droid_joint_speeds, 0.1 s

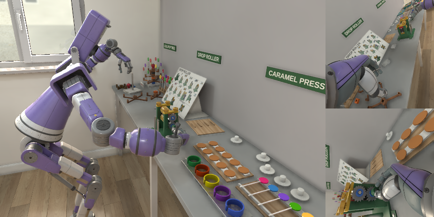R joints 59 63 -24 60 143 -71 19, 536 -376 84, -1 100 0, 89 1 -45, 9, tips 15 34 124, 24 59 125, 6 57 125, -10 40 66. L joints 68 78 4 112 102 -94 -10, 422 347 251, 0 1 -100, -77 64 0, 46, tips 15 -16 125, 24 -77 125, 6 -78 125, -10 -40 66. Torso joints 331. Base. Camera 112 -1348 592, 32 88 -35, 94 -34 1

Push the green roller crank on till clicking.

[0.00, 0.00, 0.00, 0.00, 0.00, 0.00, 0.00, 0.98, 0.000, 0.021, -0.010, 0.000, 0.000, 0.000, 0.000, -0.026, -0.009, 0.000, 0.000, 0.000, 0.00, 0.00, 0.00, 0.00, 0.00, 0.00, 0.00, 0.52, 0.000, 0.000, 0.000, 0.000, 0.000, 0.000, 0.000, 0.000, 0.000, 0.000, 0.000, 0.000, 0.000, 0.000, 0.000, 0.00]
